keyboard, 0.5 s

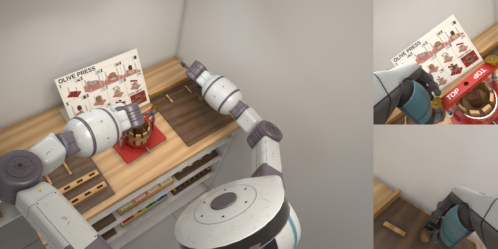R 298 1353 1218, 0 100 1, 79 -1 61, 11, tips 21 39 153, 34 70 155, 9 73 154. L -99 1231 856, 0 100 0, 56 0 -83, 30, tips 25 -33 153, 34 -84 155, 9 -83 154. Base. Camera 1430, 12 80 58, 99 -15 0

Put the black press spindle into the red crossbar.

R> x11 thumb 1 8 -4 index -1 -6 -2 middle 0 -5 -3 L> f2 q23 x10 thumb -2 -3 0 index 0 10 0 middle 0 9 1
